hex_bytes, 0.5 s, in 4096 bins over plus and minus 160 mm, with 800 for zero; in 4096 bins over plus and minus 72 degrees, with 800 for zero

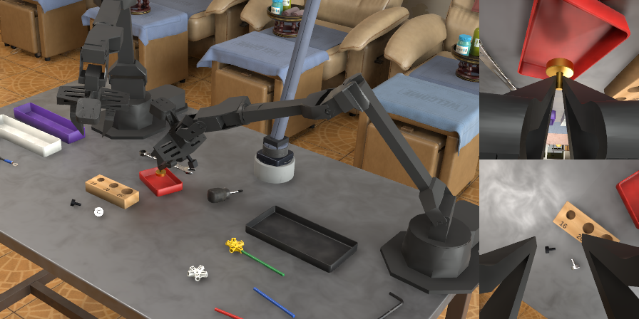R -301 707 1416, -11 98 18, 99 10 6, 40. L -155 815 1468, -50 78 37, -60 -1 -80, 5. Camera 869, 2 47 88, 100 -4 0

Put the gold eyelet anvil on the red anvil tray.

3A78E7A678368925B66EF8617D484080E7FE808FFF
